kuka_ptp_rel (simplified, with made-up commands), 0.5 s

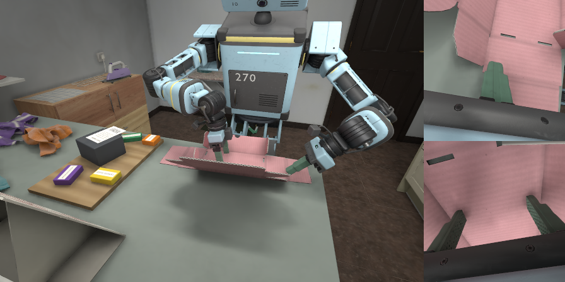R joints 94 26 -85 95 79 -78 154, 480 -49 866, -2 21 -98, -100 -9 0, 90. L joints 59 42 -37 95 89 -74 -56, 516 180 887, 9 -69 -71, -100 -8 -4, 0. Torso joints 444. Base. Camera 1114 113 1305, -83 -27 -49, -31 95 -1

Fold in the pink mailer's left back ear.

R: PTP_REL {A1 0.00, A2 0.02, A3 0.00, A4 0.05, A5 -0.01, A6 0.00, A7 0.03}
R: GRIP(90.4)
L: PTP_REL {A1 7.25, A2 -9.62, A3 -1.43, A4 -18.87, A5 -0.61, A6 -1.20, A7 -9.10}
L: GRIP(0.4)
